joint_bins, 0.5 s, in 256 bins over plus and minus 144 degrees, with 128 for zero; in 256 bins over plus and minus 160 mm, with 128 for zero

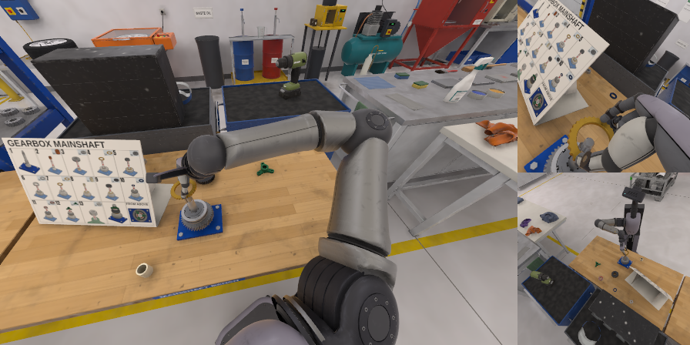R joints 126 54 70 128 -105 -62 98, 463 -42 216, 7 39 -92, 99 -17 0, 34, tips 13 7 105, 13 69 105, 5 38 53, -9 35 47. Torso joints 768. Base. Head -35 48. Camera 115 -47 579, 55 -38 -74, -58 -82 0

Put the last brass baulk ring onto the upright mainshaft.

127 128 127 128 125 129 130 60 128 128 128 128 128 128 128 128 128 128 128 128 128 128 128 128 128 128
